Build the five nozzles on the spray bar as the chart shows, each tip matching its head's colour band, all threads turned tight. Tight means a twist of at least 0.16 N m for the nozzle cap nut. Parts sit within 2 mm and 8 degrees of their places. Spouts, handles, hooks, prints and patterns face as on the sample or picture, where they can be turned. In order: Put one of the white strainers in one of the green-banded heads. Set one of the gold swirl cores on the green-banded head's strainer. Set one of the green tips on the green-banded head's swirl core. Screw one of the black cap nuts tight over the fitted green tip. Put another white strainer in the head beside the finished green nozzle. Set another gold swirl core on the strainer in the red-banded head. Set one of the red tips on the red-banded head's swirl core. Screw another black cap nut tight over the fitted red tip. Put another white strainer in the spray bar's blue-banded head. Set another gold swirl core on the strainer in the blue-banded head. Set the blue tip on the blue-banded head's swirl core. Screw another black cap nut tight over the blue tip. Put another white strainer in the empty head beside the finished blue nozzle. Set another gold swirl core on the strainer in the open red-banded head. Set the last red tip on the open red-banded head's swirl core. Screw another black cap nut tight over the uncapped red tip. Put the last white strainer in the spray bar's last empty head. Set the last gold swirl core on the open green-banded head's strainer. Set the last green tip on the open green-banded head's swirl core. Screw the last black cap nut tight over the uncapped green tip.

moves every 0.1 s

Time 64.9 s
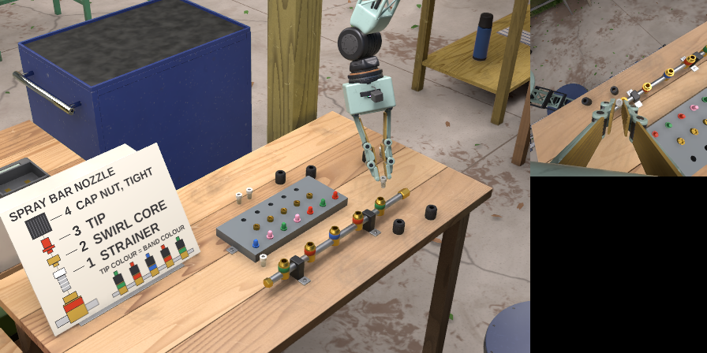C535 R576777655518589458402514488016e608593681

R498507492493492512500
R498507494495494508500
R499508496497497504500
R500508497
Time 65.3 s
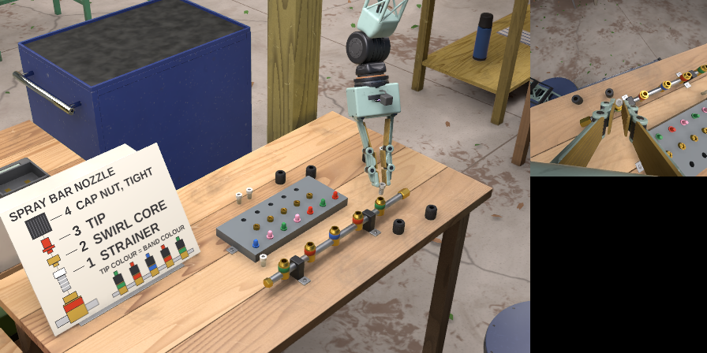C535 R576780652511588453403501478016e607595684

R500504499
hold
hold
hold
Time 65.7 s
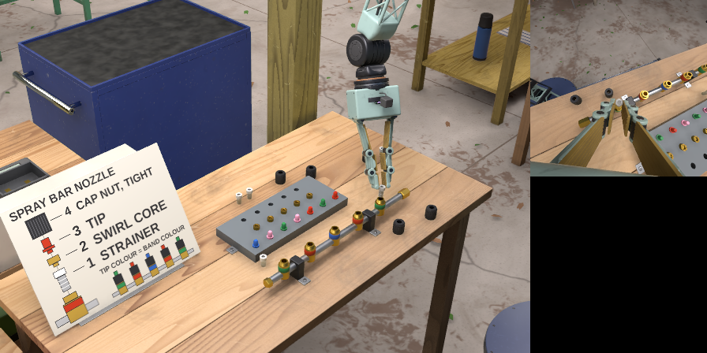C535 R576781652511587453403500478016e606596684

R500502500
R500504500
R500505500
R500505500
